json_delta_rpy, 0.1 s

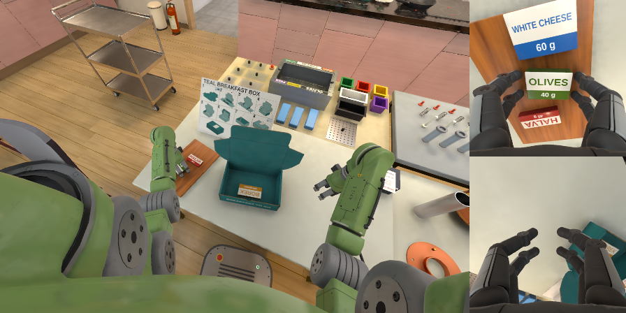R 432 -280 940, 0 9 -100, -51 85 8, 30, tips 18 -23 147, 18 23 146, -18 23 146, -18 -23 146. L 474 386 807, 0 0 -100, 60 80 0, 83, tips 18 49 147, 18 -49 147, -18 -50 147, -18 50 147. Base. Camera 101 15 1617, 52 11 -85, 21 -98 0

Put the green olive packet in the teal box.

{"right": {"grip": 0.24}, "left": {"grip": 0.58, "thumb": {"thumb_x": 0.0, "thumb_y": -3.0, "thumb_z": 0.0}, "index": {"index_x": 0.0, "index_y": 2.1, "index_z": 0.0}, "middle": {"middle_x": 0.0, "middle_y": 2.2, "middle_z": 0.0}, "ring": {"ring_x": 0.0, "ring_y": -2.7, "ring_z": 0.0}}}
